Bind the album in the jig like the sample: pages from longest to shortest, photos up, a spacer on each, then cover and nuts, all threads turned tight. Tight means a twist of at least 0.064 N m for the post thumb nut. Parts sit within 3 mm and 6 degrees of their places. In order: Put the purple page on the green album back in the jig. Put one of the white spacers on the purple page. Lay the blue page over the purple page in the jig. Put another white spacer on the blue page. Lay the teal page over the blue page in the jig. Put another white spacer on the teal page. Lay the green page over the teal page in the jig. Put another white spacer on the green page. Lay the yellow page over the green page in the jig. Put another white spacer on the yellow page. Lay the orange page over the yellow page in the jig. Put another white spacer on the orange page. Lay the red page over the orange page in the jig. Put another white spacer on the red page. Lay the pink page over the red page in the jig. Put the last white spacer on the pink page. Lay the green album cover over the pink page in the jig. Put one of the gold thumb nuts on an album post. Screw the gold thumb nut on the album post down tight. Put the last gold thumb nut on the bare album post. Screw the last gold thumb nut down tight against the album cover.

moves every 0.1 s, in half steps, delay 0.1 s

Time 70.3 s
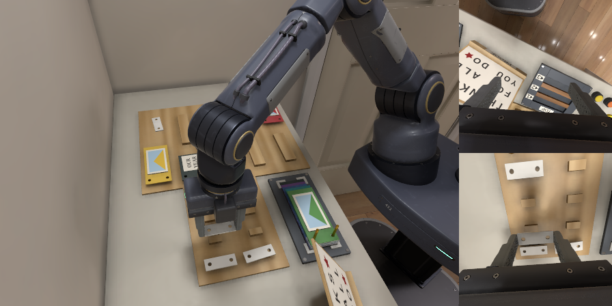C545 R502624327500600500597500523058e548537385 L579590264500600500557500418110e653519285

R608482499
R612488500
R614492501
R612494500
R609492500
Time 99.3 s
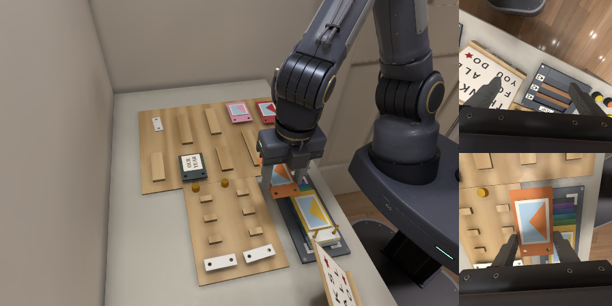C545 R533619348499600500597501523057e569521406 L579590264500600500557500418110e653519285

R573496429
R554508450
R532518471
R512514489
R504504498
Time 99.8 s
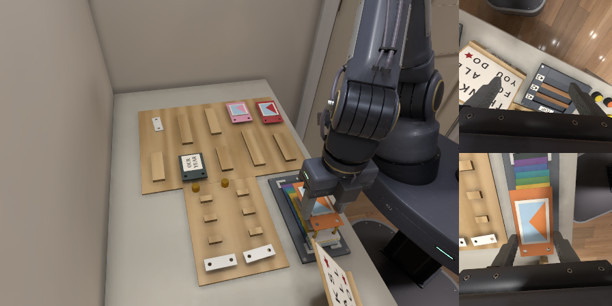C545 R549620333500600500597500523057e568521398 L579590264500600500557500418110e653519285

R502498501500500500500
hold
hold
R499502502
R500504500
R500508500
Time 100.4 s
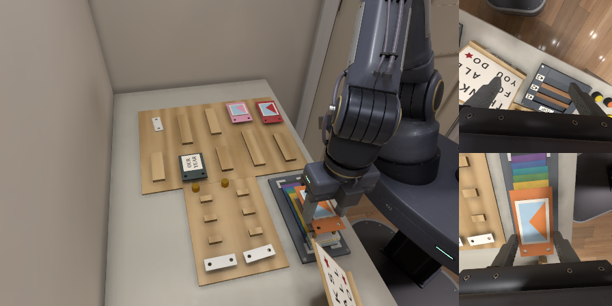C545 R549621333500600500597500523057e568521397 L579590264500600500557500418110e653519285

R502508501
R501510503
R502498501
hold
hold
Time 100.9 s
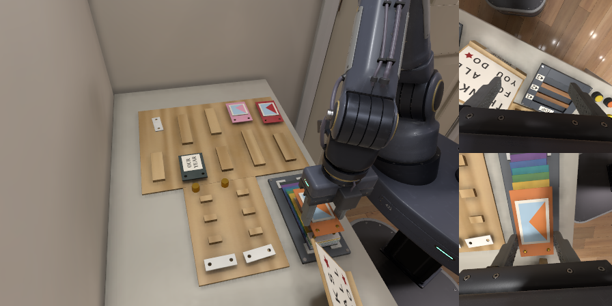C545 R549622332500600500597500523057e567522396 L579590264500600500557500418110e653519285

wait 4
R502498501
hold
R502502501
R502508501
R501510503
R501510503
R502510501
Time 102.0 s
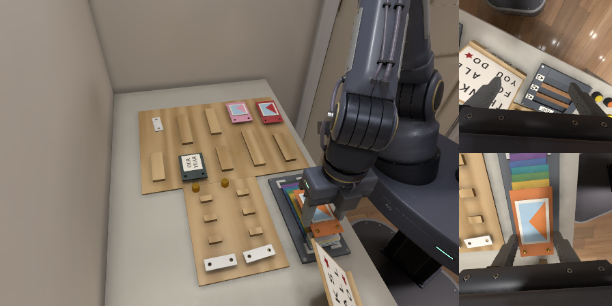C545 R549624332500600500597500523057e567522396 L579590264500600500557500418110e653519285

R502512501
R502512501
R502512501
R502510501
R502510501
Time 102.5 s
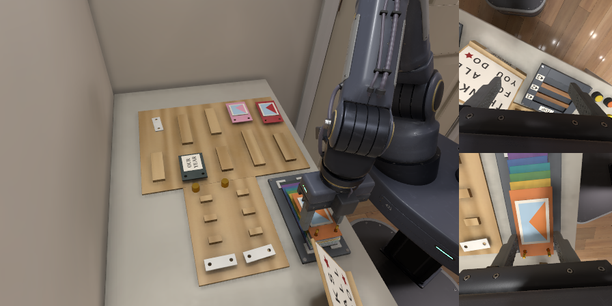C545 R549627332500600500597500523057e566522394 L579590264500600500557500418110e653519285

R502508501
hold
hold
hold
R502500501500500500511
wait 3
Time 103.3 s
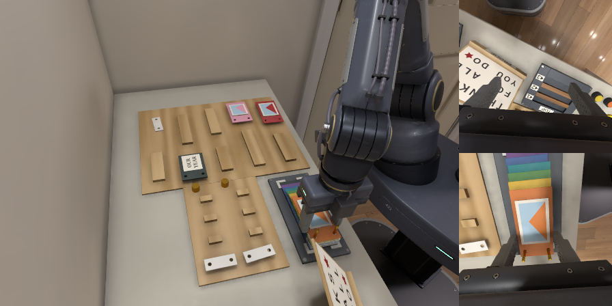C545 R549628332500600500597500523057e565523393 L579590264500600500557500418110e653519285

hold
hold
R500490500
R500474500
R489460512500504500500
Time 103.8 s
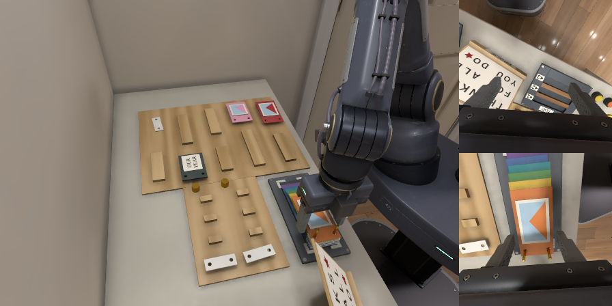C545 R549627332500600500597500523068e565523393 L579590264500600500557500418110e653519285

R467456533500514500500
R444466553500524500500
R427484566500532500500
R423500573500536500500
R418504577500538500500
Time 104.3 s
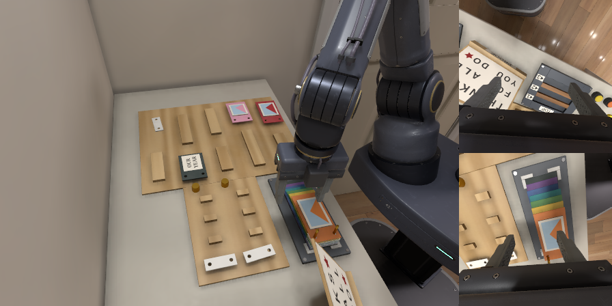C545 R537620343500600500600500505068e568521402 L579590264500600500557500418110e653519285

R418504577502540501500
R418504577502540501500
R420504573500538500500
R419502575500538500500
R418502577502538501500
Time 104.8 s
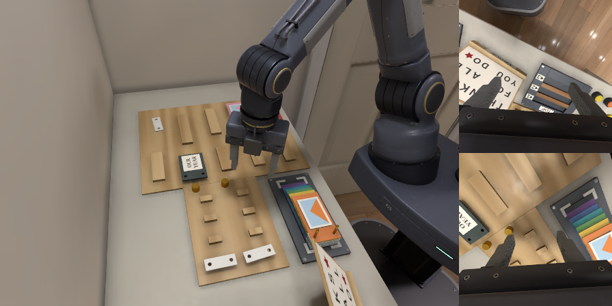C545 R515621362501600500596499471068e566522407 L579590264500600500557500418110e653519285

R418504577502538501500
R420504573499538502500
R420504573499538502500
R419502575502538501500
R420504573502538501500
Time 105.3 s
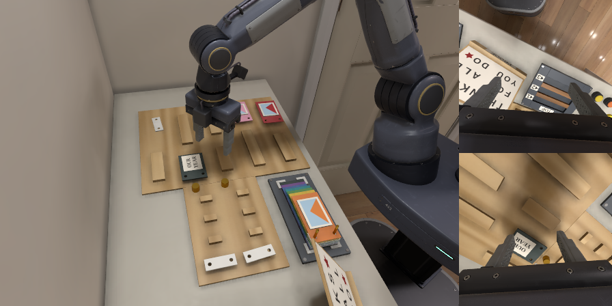C545 R494623382500600500580500440068e559527409 L579590264500600500557500418110e653519285

R417504574500540500500
R420502573500538500500
R420502573502538501500
R420502573501538503500
R421506572499536502500
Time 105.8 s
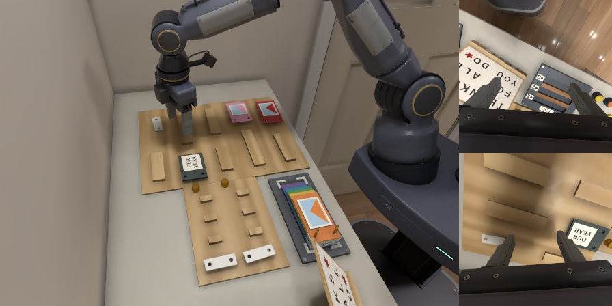C545 R472624401501600500555500417068e547537409 L579590265500600500557500418110e653519285

R423510573500536500500
R438520557502530501500
R464528534
R486526513501504503500
hold
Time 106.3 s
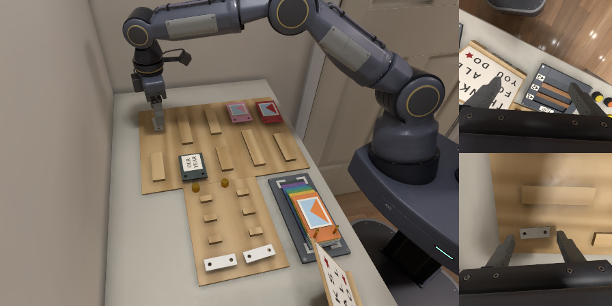C545 R457629415501600500534500406068e534554411 L578590265500600500557500418110e653519285

hold
R501496498
hold
hold
R500510500
R498522499
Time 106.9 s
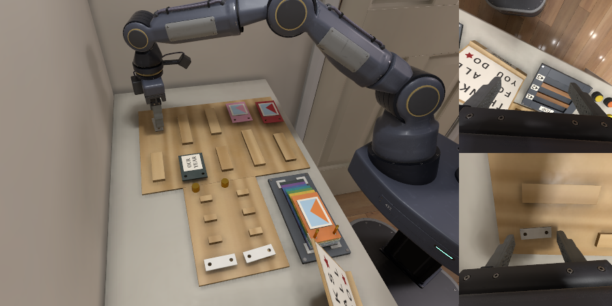C545 R457630415500600500534500406068e533555411 L579590265500600500557500418110e653519285

R498526499
R501522498
R503514499
R503508499
hold
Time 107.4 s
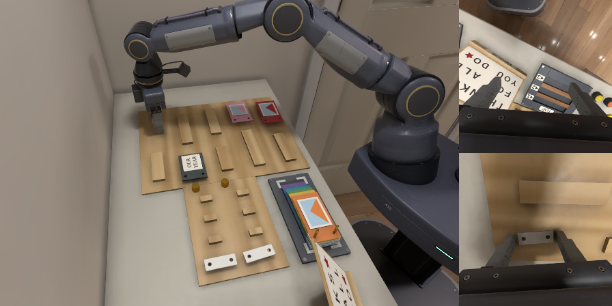C545 R456636415500600500534500406068e532558411 L579590265500600500557500418110e653519285

hold
R503498499500500500486
hold
hold
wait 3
R502496501
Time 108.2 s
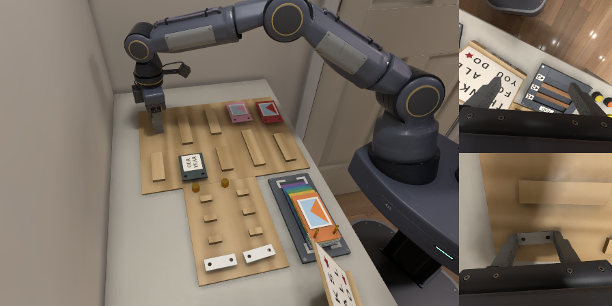C545 R456636415500600500534500406058e532558411 L579590265500600500557500418110e653519285

R502478501
R504458498500500500495
R514432487500496500500
R530420474500492500500
R553434452500480500500
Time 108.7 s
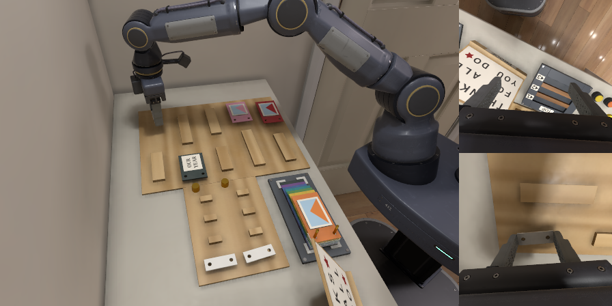C545 R457627413500600500536500407058e534555410 L578590265500600500557500418110e653519285

R574462432500470500500
R586484421500462500500
R589492421500462500500
R591496417498460499500
R589496421499460497500
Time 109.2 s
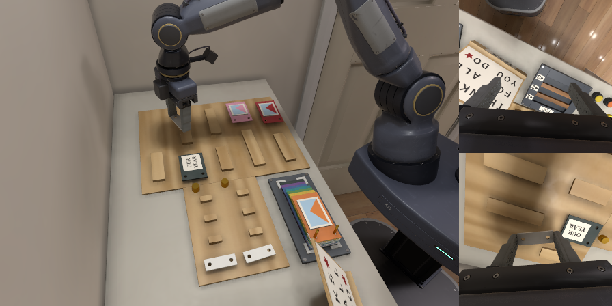C545 R477620395499600500561501421058e548535408 L579590265500600500557500418110e653519285

R588496420501460498500
R588496420500462500500
R588494420500462500500
R590494419498460499500
R591496417498460499500
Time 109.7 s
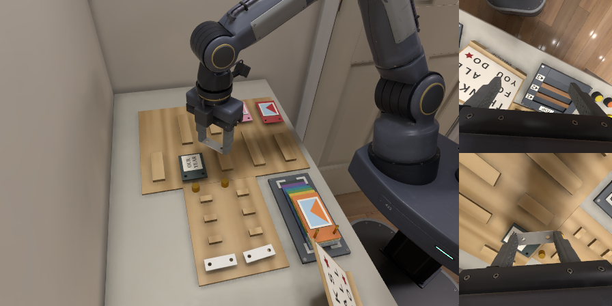C545 R499619375500600501585501447058e560526407 L579590264500600500557500418110e653519285

R589496421500462500500
R588496420500460500500
R589496418500460500500
R590496419500460500500
R588496420498462499500
